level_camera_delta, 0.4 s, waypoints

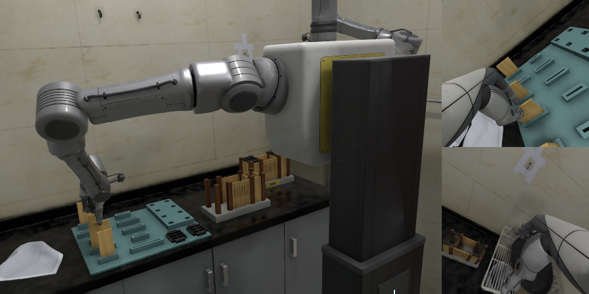R 370 113 1667, 0 100 0, -39 0 92, 104, tips 9 -10 133, 25 112 135, 7 113 135, -11 113 131. L -442 519 1117, 0 100 -1, 50 -1 -86, 2, tips 16 -37 134, 17 -64 136, 7 -47 80, -11 -44 71. Base. Camera 647, -1 25 97, 100 5 0

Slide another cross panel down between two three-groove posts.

R500500500 L501515499500500500498t501493500i501508500m500500500r500500500 B500500500
